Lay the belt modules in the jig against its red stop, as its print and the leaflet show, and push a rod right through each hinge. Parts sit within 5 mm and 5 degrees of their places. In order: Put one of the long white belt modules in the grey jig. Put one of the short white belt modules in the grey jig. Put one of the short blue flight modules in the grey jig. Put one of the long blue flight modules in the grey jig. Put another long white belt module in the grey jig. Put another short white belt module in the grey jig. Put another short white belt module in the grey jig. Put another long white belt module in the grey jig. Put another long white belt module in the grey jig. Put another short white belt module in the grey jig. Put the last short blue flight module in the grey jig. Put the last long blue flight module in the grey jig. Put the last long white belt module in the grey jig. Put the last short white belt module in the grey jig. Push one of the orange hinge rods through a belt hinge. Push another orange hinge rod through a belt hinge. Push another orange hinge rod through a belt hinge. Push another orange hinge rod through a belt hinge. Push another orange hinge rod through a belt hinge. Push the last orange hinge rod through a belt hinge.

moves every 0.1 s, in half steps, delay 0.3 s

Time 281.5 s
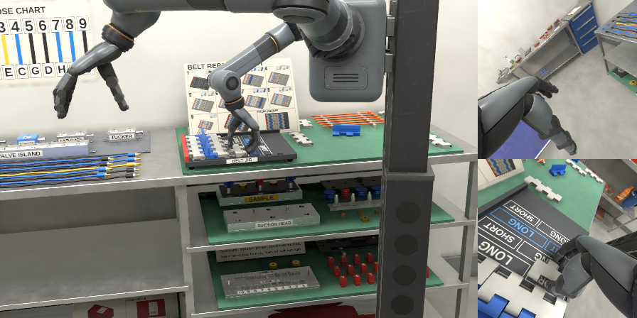C518 R497634697467594503594532514041t517518623i526575625m506576624r485576621e550543735 L426562533500600501598500521096t517513622i529394623m506393625r482393621e526508490

R486500499
R492500499
hold
hold
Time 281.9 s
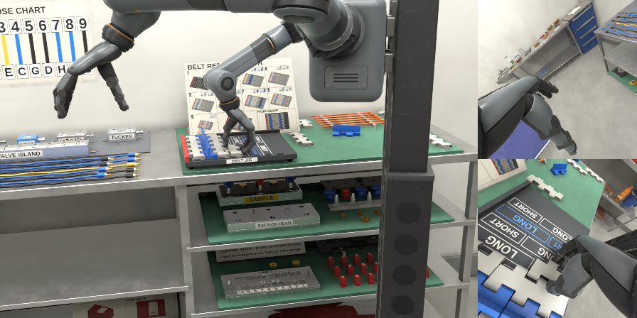C518 R493634696467594503594532514041t517518623i526575625m506576624r485576621e548544734 L426562533500600501598500521096t517513622i529394623m506393625r482393621e526508490

Rm500500501
R502498500
R506484501
R512466503
R521452508500498500500
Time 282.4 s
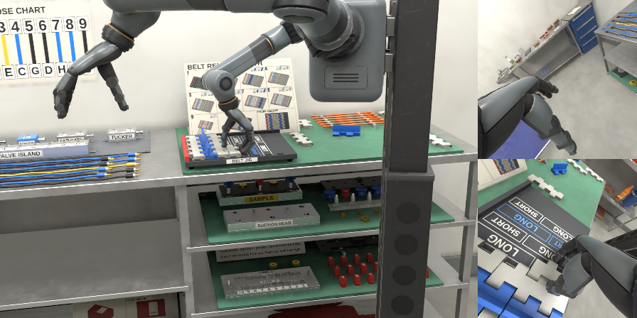C518 R493634696467594503594532514041t517518623i526575625m506576624r485576621e547545734 L426562533500600501598500521096t517513622i529394623m506393625r482393621e526508490

R533446515500498498500t500497500i500503500m500502499r500503500
R549464535499498494500t500496500i500504500m500504499r500504500
R567490555499498488500
R576504566499498486500m500502500
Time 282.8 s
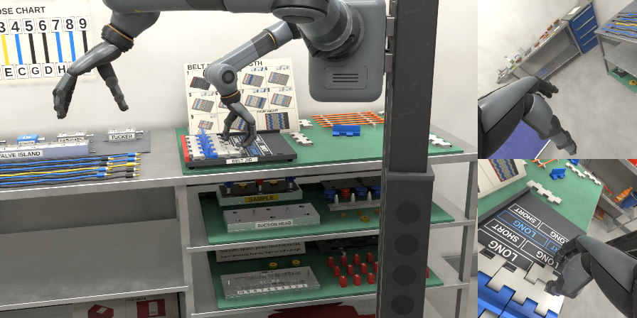C518 R494629697467594503594532514041t517518623i526575625m506576625r485576621e550540735 L426562533500600501598500521096t517513622i529394623m506393625r482393621e526508490

R578506566499498486500
R580506566499500486500
R578504564499498486500
R576504564499498488500
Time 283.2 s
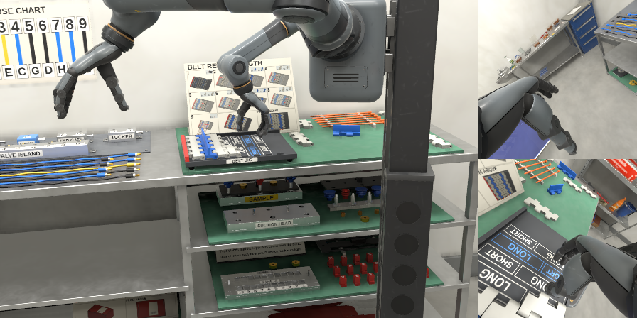C518 R509624707474596502595526516048t517514623i526579625m506580624r485579621e562530737 L426562533500600501598500521096t517513622i529394623m506393625r482393621e526508490

R576504564499498488500
R578504566499498486500
R578506566499498486500
R578506566499500486500
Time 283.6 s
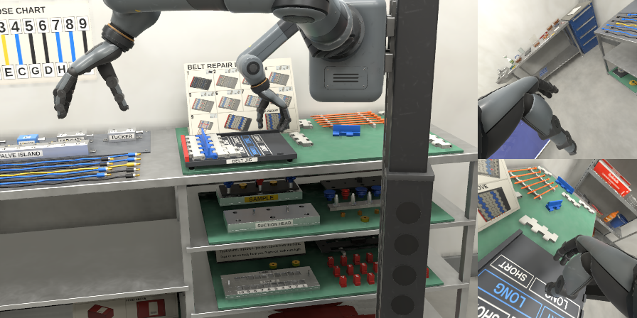C518 R524625720482598501597517517049t517514623i526579625m506580624r485579621e572520736 L426562533500600501598500521096t517513622i529394623m506393625r482393621e526508490

R574506564499500486500
R561512554501498490500
R548522541501498492500
R530530525501500494500
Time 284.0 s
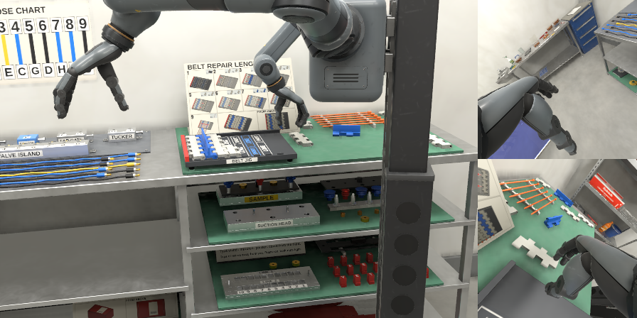C518 R543626736493600500598506518049t517514623i526579625m506580624r485579621e578512734 L426562533500600501598500521096t517513622i529394623m506393625r482393621e526508490

R513532509
R504520502
hold
hold
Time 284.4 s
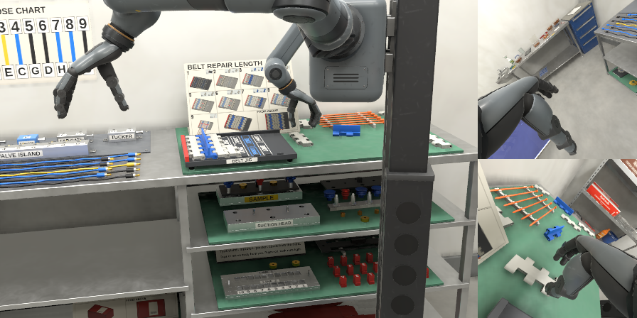C518 R554630745499600500598501519049t517514623i526579625m506580624r485579621e579512734 L426562533500600501598500521096t517513622i529394623m506393625r482393621e526508490

R498500498
R498502500
R500516502
R502530502
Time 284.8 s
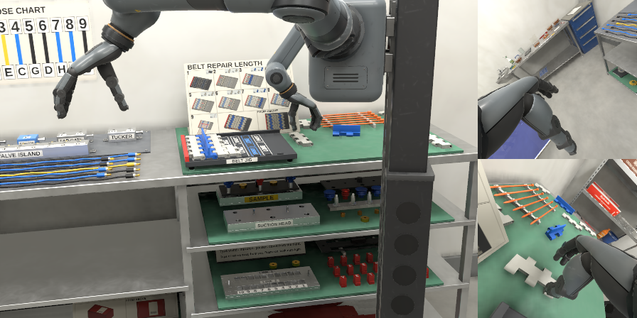C518 R555633745500600500598500518049t517514623i526579625m506580624r485579621e578514734 L426562533500600501598500521096t517513622i529394623m506393625r482393621e526508490

R502540500
R500542500t500503500i500497500m500498500r500497500
R500534500t500509500i499492500m500492500r501492500 L500500500
R500524500t500512500i499488500m500488500r501489500
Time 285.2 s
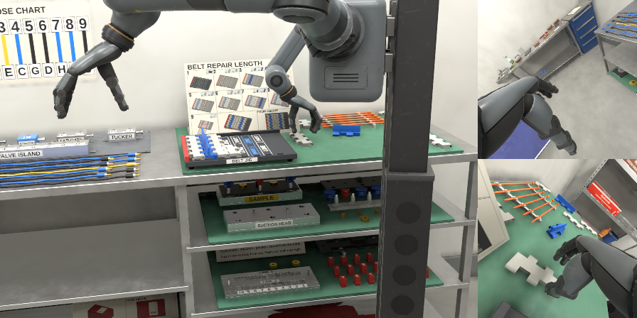C518 R555637746500600500598500518049t517514623i526579625m506580624r485579621e577517735 L426562533500600501598500521096t517513622i529394623m506393625r482393621e526508490

R500512500t500503500i500499500m500499500r500495500
Rt501508498i500497499m500500499r500497500
Rt501516496i500493498m500499499
Rt501518496i499490498m500496499
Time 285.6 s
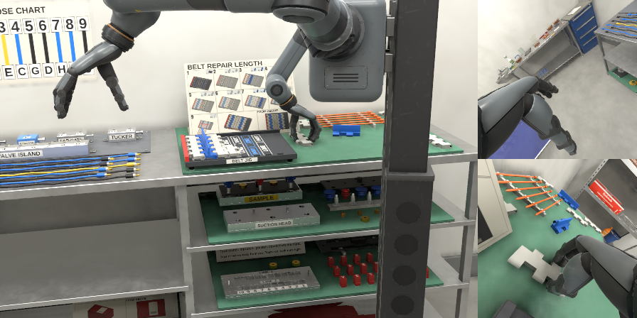C518 R555644746500600500598500518035t517521624i526573625m506573624r485572621e575523737 L426562533500600501598500521096t517513622i529394623m506393625r482393621e526508490

Rt501517496i499488498m500494499r500499500
Rr500497500
R500500500t502517496m500493498
R500486498
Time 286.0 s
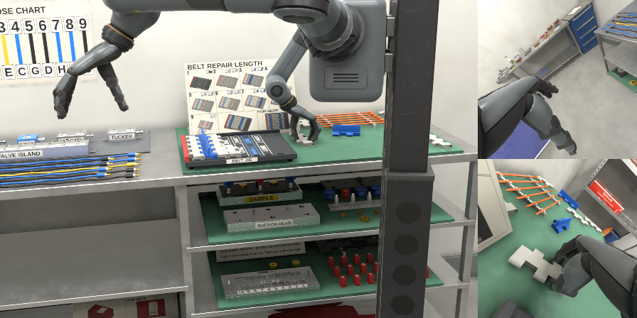C518 R555644746500600500598500518033t516524623i526573624m506573624r485570621e575523737 L426562533500600501598500521096t517513622i529394623m506393625r482393621e526508490

R500468498
R498446500
R490434497
R465440484
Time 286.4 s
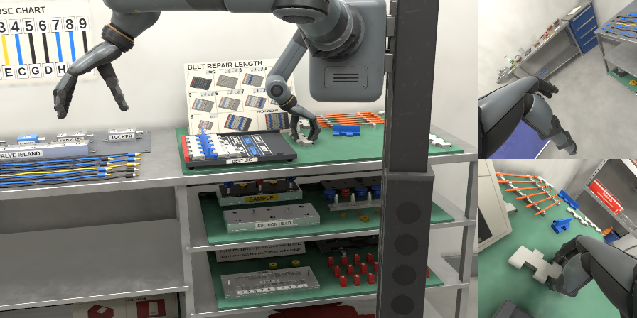C518 R555643745500600500598500518032t516524623i526572625m506573624r486568621e576522736 L426562533500600501598500521096t517513622i529394623m506393625r482393621e526508490

R438456474500502500500
R417478467
R407496464500502500500
R405504462500504500500e450554513
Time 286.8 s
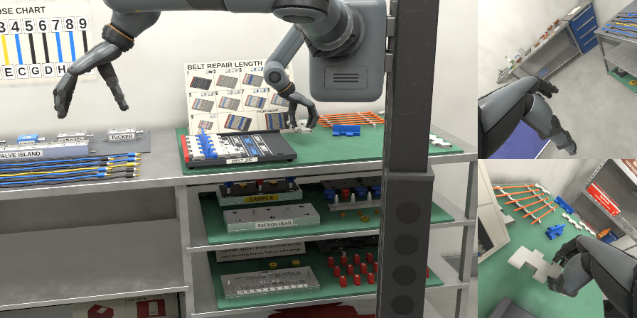C518 R552631744500600500598500518032t516524623i526572625m506572624r486568621e578514734 L426562533500600501598500521096t517513622i529394623m506393625r482393621e525508490

R405504462e443556510
R405500462500502500500 Le500498500
R410502461500504500500
R407504462t504518496i499488497m500494499
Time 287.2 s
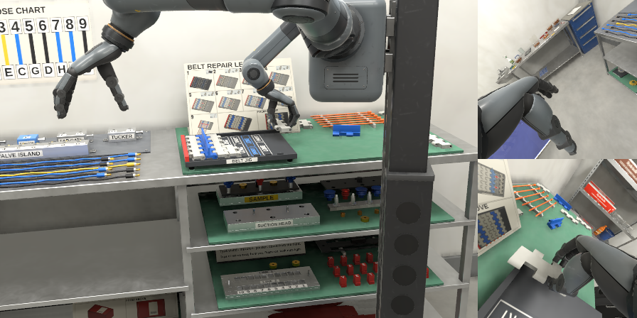C518 R533628737500600500599500516032t516524623i526572625m506572624r486568621e571523737 L426562533500600501598500521096t517513622i529394623m506393625r482393621e526508490

R411504467502502500500
R424514472e437538486
R438522480
R457524488
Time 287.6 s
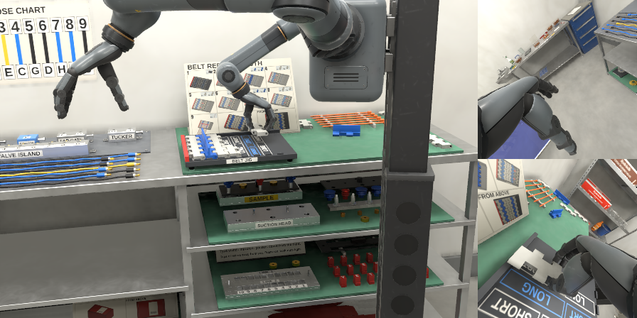C518 R514629729500600500599499514032t516524623i526572625m506572624r486568621e558536737 L426562533500600501598500521096t517513622i529394623m506393625r482393621e526508490

R471522493
R486514499
hold
hold
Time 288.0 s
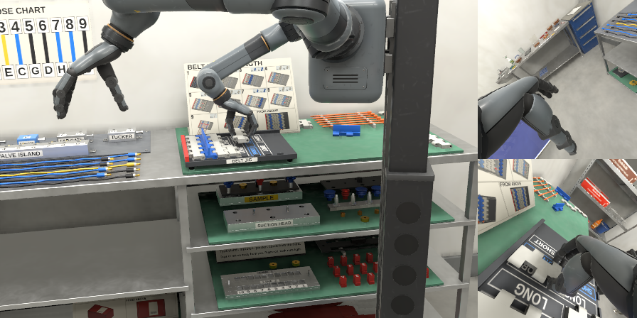C518 R499632724501600501599499514032t517523623i526572624m506572624r486567621e546544733 L426563533500600501598500521096t517513622i529394623m506393625r482393621e526509490

hold
R496504502
R489510505500498500500
R486510503
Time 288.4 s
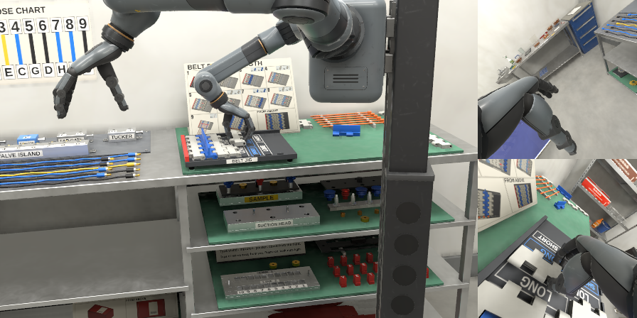C518 R496635724501600501599499514032t517523623i526572624m506572624r486567621e544545733 L426562533500600501598500521096t517513622i529394623m506393625r482393621e526509490

R488506501t501514497i499491498m500496499
R492502499t500505500i500497500m500499500
Rt500499500i500501500m500501500r500501500
Rt500499500i500501500m500501500r500502500
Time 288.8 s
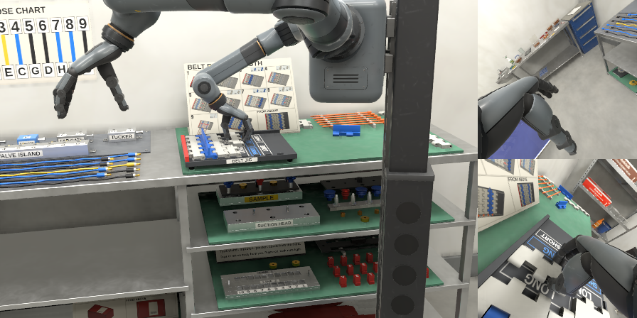C518 R494636724501600501599499515032t517523623i526572624m506572624r486567621e542547732 L426562533500600501598500521096t517513622i529394623m506393625r482393621e526509490

Rt500498500i500502500m500502500r500503500
Rt500498500i500502500m500502500r500503500
Ri500502500m500503500
Rt501497500m500502500
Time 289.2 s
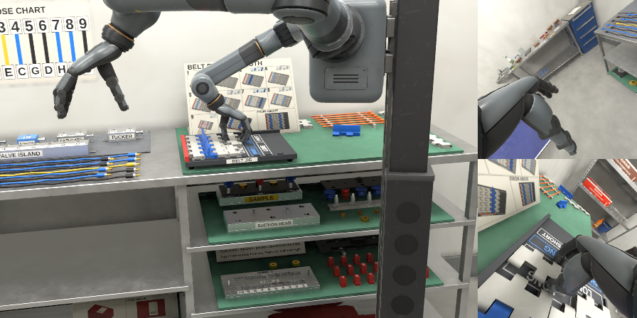C518 R493637724501600501599499515036t517521624i526574625m506573625r485569621e541547731 L426562533500600501598500521096t517513622i529394623m506393625r482393621e526509490

Ri500500499r500501500
Ri500499500
R502498500500500504500
R506496503500500516500t500500499
R510492505501502530500t499500500r500502500
R512490505502502536500m500499500r500503500
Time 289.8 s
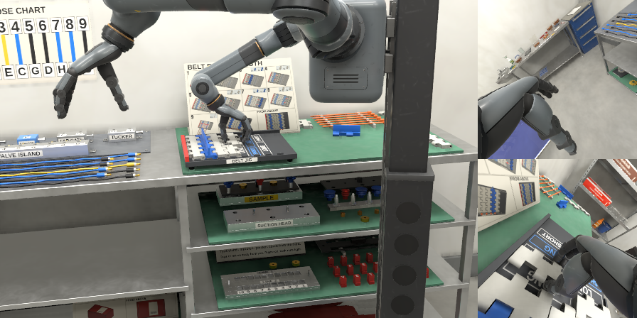C518 R493637724500600501599500515041t518518624i526575624m506576625r485572621e541547731 L426562533500600501598500521096t517513622i529394623m506393625r482393621e526509490

R509490509502502536500i500501500r500503500
R504492521501500528500r500503500
R501496534500500518500
R498500538r500501500
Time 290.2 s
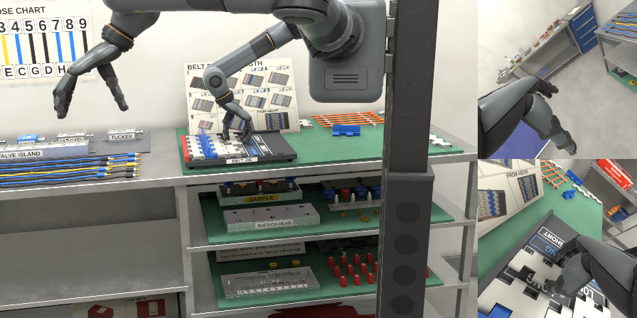C518 R494635725478598503597521514041t517518623i526575625m506576624r485574621e551541735 L426562533500600501598500521096t517513622i529394623m506393625r482393621e526509490

R497500532m500501500
R496500518
hold
hold
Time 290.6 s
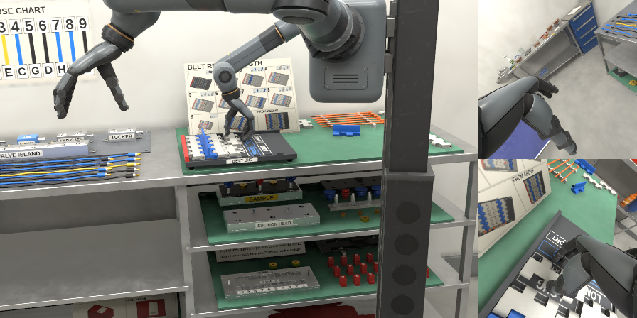C518 R494634732467594503594532514041t517518624i526576625m506575624r485576621e558536737 L426562533500600501598500521096t517513622i529394623m506393625r482393621e526509490

hold
R496500500500500502500
R492502499
R488502499
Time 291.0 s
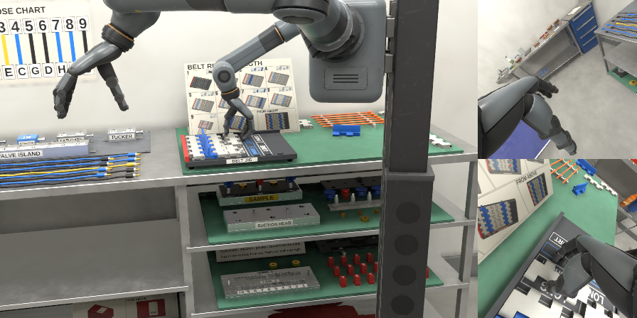C518 R494634733467594503594532514041t517518624i526576625m506576624r485576621e558536737 L426562533500600501598500521096t517513622i529394623m506393625r482393621e526509490

R484500496
R482500496
R480500496
R482500498
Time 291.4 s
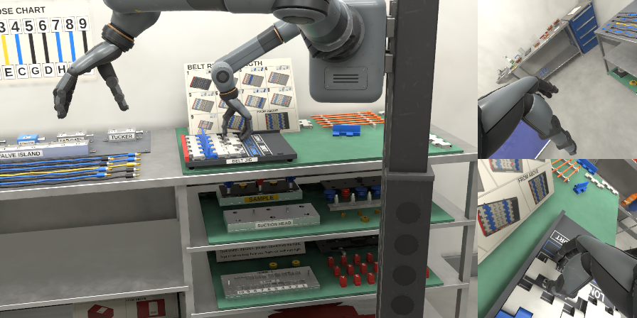C518 R491634733466594503593533514041t517518624i526576625m506576624r485576621e557537737 L426562533500600501598500521096t517513622i529394623m506393625r482393621e526509490

R486500499
hold
R498500500
hold
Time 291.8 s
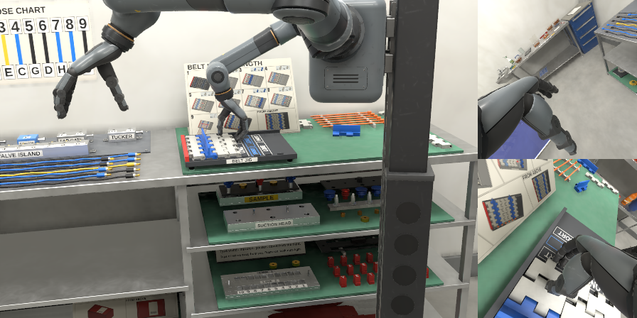C518 R488634732466594503593533514041t517518624i526576625m506576624r485576621e554539736 L426562533500600501598500521096t517513622i529394623m506393625r482393621e526509490

hold
R506480501
R516462502
R530448505
R548446507500498498500t500497500i500503500m500502500r500503500
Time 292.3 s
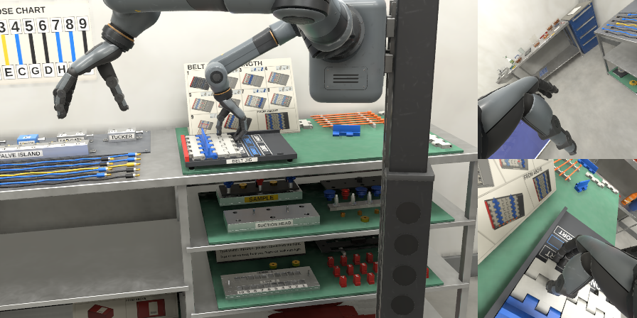C518 R487634732466594503593533514041t517518624i526576625m506576624r485576621e553539736 L426562533500600501598500521096t517513622i529394623m506393625r482393621e526509490

R573466512499498494500t500496500i500504500m500504500r500504500
R597490514499500492500t500496500
R607502517499500494500m500502500
R609502517499498494500
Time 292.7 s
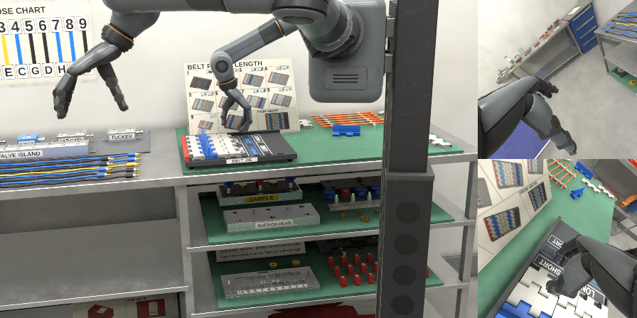C518 R493624733467594503593533514042t517518624i526576625m506576624r485577621e560531737 L426562533500600501598500521096t517513622i529394623m506393625r482393621e526509490

R609502517499498492500
R609502515501500492500
R607502515501500492500 L500500498
R607502515499500492500
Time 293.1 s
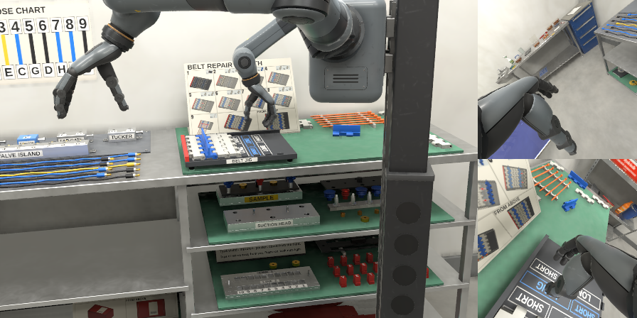C518 R513623736471596502595529514049t517514624i527579625m506580624r484580621e573518736 L426562533500600501598500521096t517513622i529394623m506393625r482393621e526509490

R609504517499498492500
R609504517499498492500 L500500502
R611502517499500492500
R611502517499500492500
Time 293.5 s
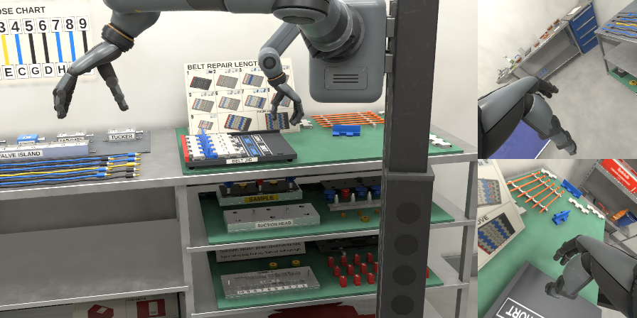C518 R540624740477597502596523515049t517514624i527579625m506580624r484580621e581505731 L426562533500600501598500521096t517513622i529394623m506393625r482393621e526509490

R609502517501500492500
R607502517501500494500e512478485
R609502517499500492500
R609502517499498492500
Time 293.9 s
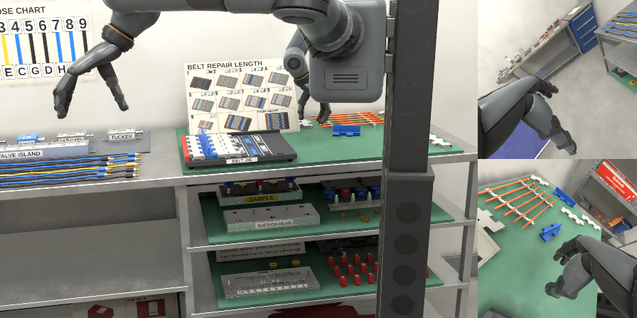C518 R564625743482598501597518515049t517514624i527579625m506580624r484580621e584496725 L426562533500600501598500521096t517513622i529394623m506393625r482393621e526509490

R611502517501498492500
R611502517501500492500
R609502517499500492500
R609502517499500492500
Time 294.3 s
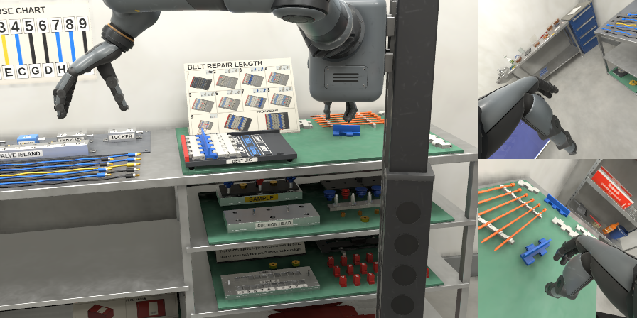C518 R588625747487599500598513516049t517514624i527579625m506580624r484580621e586492723 L426562533500600501598500521096t517513622i529394623m506393625r482393621e525508490

R607502517501500494500
R609502517501500492500
R609502517501500492500
R607502517501500492500
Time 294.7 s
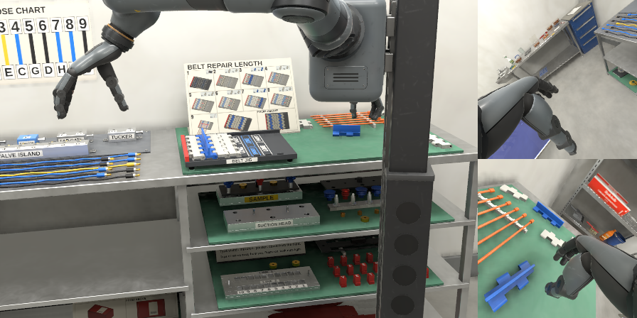C518 R609626750492600500598508516049t517514624i527579625m506580624r484580621e585492723 L426562533500600501598500521096t517513622i529394623m506393625r482393621e525508490

R593510514501500494500
R575518512500500496500
R545528509500500496500
R522532504
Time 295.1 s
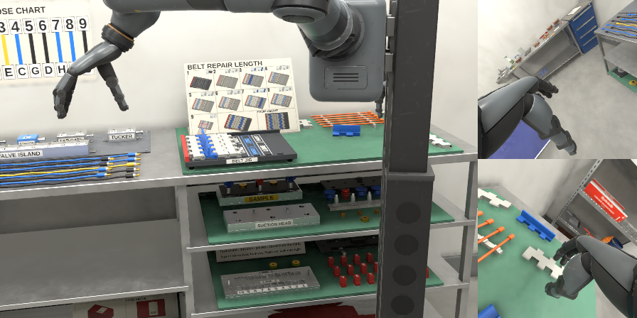C518 R636627754497600500599502516049t517514624i527579625m506580624r484580621e586498727 L426562533500600501598500521096t517513622i529394623m506393625r482393621e525508490

R506522501
L500500498
L500500498
hold
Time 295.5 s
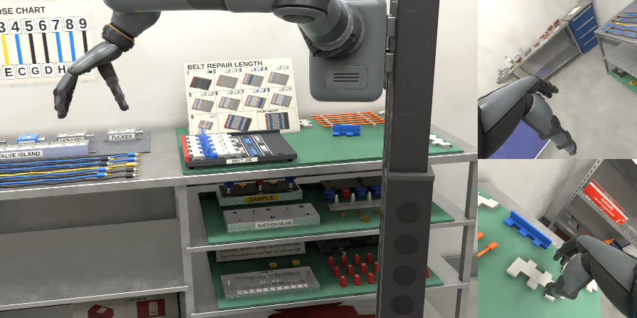C518 R647632756500600500599500516049t517514624i527580625m506580624r484580621e587507731 L426562533500600501598500521096t517513622i529394623m506393625r482393621e525508490

R500502500
R498514496
R497528490 L500500502
R497540492
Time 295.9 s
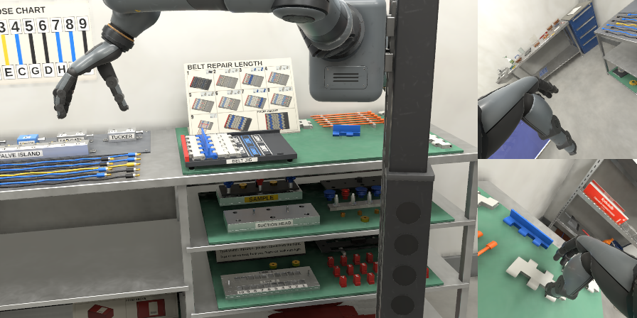C518 R647633756500600500599500516049t517514624i527580625m506580624r484580621e587508731 L426562533500600501598500521096t517513622i529394623m506393625r482393621e526508490

R499544494t500503500i500497500m500497500r500497500
R500538498t500509500i499492500m500492500r501492500
R500526500500502500500t500512500i499488500m500488500r501488500
R500512500t500503500i500498500m500499500r501494500
